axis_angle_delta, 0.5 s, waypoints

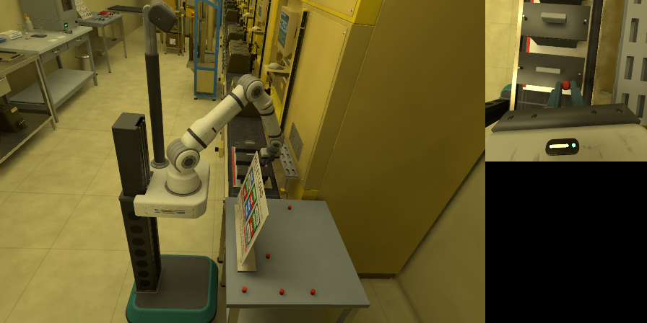R 487 356 132, -9 39 -92, 98 21 -1, 16. Base. Camera 209 -997 1048, 9 82 -56, 99 -3 10

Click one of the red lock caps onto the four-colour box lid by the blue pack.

position: 1.3 19.7 1.2; rotation: 0.00 -0.03 -1.00 17.8; gripper: 0.8
base: 0.0 0.0 0.0
